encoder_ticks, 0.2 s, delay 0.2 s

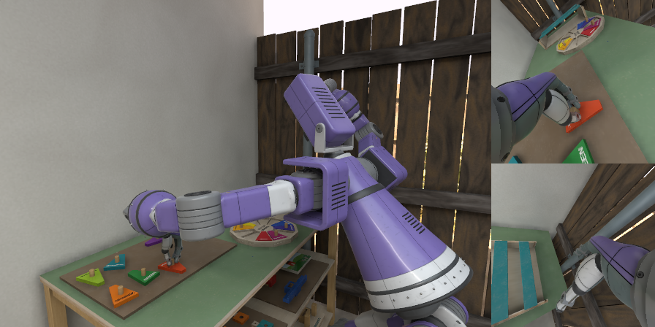R joints 167 62 -79 85 -105 115 -138, 474 -409 436, 0 0 -100, 87 -50 0, 96, tips 15 -12 123, 21 106 124, 4 106 125, -13 107 122. L joints 124 87 -100 89 127 -68 -77, 441 422 36, 0 0 -100, -38 93 0, 7, tips 15 -33 125, 24 -54 125, 7 -57 126, -10 -40 65. Torso joints 302. Base. Camera -342 800 469, 74 -66 -14, -67 -74 -2
3947,2751,1145,3015,856,3360,476,96,15,-12,123,21,106,124,4,106,125,-13,107,122,3456,3038,915,3055,3488,1277,1174,7,15,-33,125,24,-54,125,7,-57,126,-10,-40,65,302,0,0,2048

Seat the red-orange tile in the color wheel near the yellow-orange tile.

3947,2751,1145,3015,856,3360,476,96,15,-12,123,21,106,124,4,106,125,-13,107,122,3466,3041,930,3060,3481,1258,1190,0,16,-36,124,24,-54,125,7,-55,125,-10,-40,64,302,0,0,2048
